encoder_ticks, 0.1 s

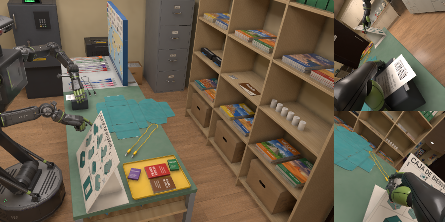R joints 69 72 -71 104 63 -41 26, 557 -335 995, 26 6 -96, 93 24 27, 0, tips 33 79 94, 28 110 121, 5 40 64, -10 37 59, -22 37 54. L joints 65 71 -83 120 90 -34 -34, 407 179 902, 20 -9 -98, -30 94 -15, 96, tips 14 27 114, 22 -121 115, 4 -117 120, -13 -118 115, -27 -105 101. Torso joints 431. Base. Camera 916 -1552 1899, 6 85 -52, 100 -3 7
2837,2869,1242,3232,2769,1576,2340,0,33,79,94,28,110,121,5,40,64,-10,37,59,-22,37,54,2786,2851,1100,3413,3069,1656,1662,96,14,27,114,22,-121,115,4,-117,120,-13,-118,115,-27,-105,101,431,0,0,2048

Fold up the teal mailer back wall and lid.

2836,2866,1242,3233,2763,1573,2346,0,33,79,95,28,111,121,5,40,64,-10,37,59,-22,37,54,2771,2861,1099,3407,3097,1679,1624,96,15,28,113,21,-110,120,4,-112,120,-13,-113,117,-28,-108,99,431,0,0,2048
